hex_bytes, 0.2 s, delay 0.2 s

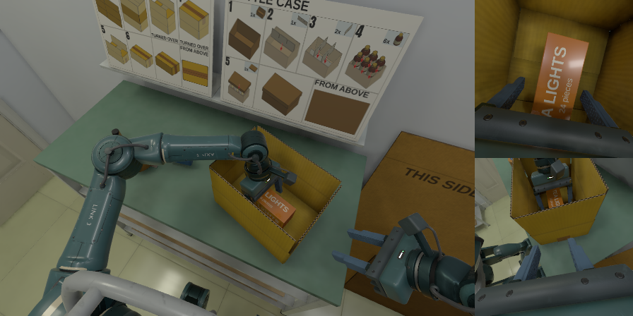R 214 499 133, -51 71 48, 69 1 72, 50. L 76 638 295, 21 95 -21, -70 0 -72, 101. Base. Camera 679, -1 82 57, 100 1 0

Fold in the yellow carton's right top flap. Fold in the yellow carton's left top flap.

8048038048008008008AF8157FE7C27F37E57FC010800800800
